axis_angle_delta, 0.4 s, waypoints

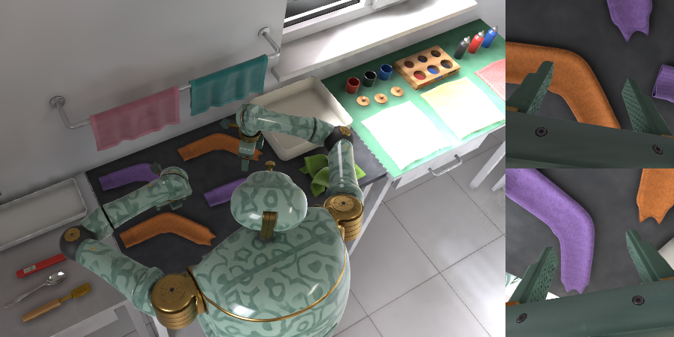R 494 -183 128, 0 0 -100, 77 -64 0, 76. L 471 105 100, 30 -2 -95, -4 -100 1, 76. Base. Camera -289 329 1451, 46 -32 -83, -49 -87 6

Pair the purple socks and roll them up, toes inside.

right position: 2.1 7.0 -1.8; rotation: -0.01 -0.02 1.00 19.9; gripper: 6.8
left position: 5.1 4.7 -0.8; rotation: -0.06 -0.99 -0.12 7.2; gripper: 6.8
base: 0.0 0.0 0.0
